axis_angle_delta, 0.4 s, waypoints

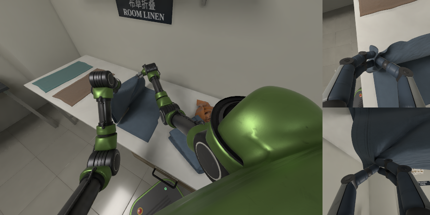R 880 -365 986, 68 35 -64, -45 89 0, 0, tips 0 -3 140, 12 7 144, -12 9 145. L 705 -74 1066, 55 28 -79, 21 -96 -19, 0, tips 0 7 141, 12 -9 145, -12 -8 144. Base. Head -35 50. Camera 99 -46 1549, 52 -37 -77, -57 -82 0

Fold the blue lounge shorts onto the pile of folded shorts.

right position: -0.6 -0.1 -0.4; rotation: 0.57 -0.78 -0.24 0.2; thumb: 0.0 1.7 -1.0; index: 0.0 -1.6 -0.8; middle: 0.0 -1.9 -0.9
left position: -0.7 -0.3 -0.4; rotation: 0.08 0.49 -0.87 0.6; gripper: 0.1; thumb: 0.0 -1.9 -1.1; index: 0.0 1.9 -0.9; middle: 0.0 1.7 -0.8
base: 0.0 0.0 0.0
